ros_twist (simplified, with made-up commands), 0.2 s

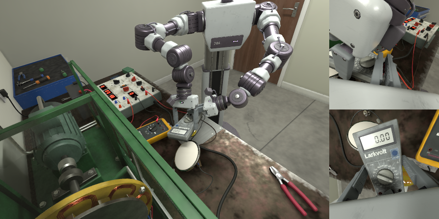R 626 -279 113, 39 -1 -92, -49 -85 -20, 87. L 563 -269 143, -17 -92 -35, -96 23 -14, 8. Camera 1199 -296 676, -78 -9 -62, -3 99 -11

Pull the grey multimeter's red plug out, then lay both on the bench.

right_twist: {linear: {x: 0.000, y: 0.000, z: 0.000}, angular: {x: 0.00, y: 0.00, z: 0.00}}
right_gripper: {position: 0.078}
left_twist: {linear: {x: -0.006, y: 0.018, z: 0.024}, angular: {x: -0.09, y: 0.04, z: -0.02}}
left_gripper: {position: 0.000}
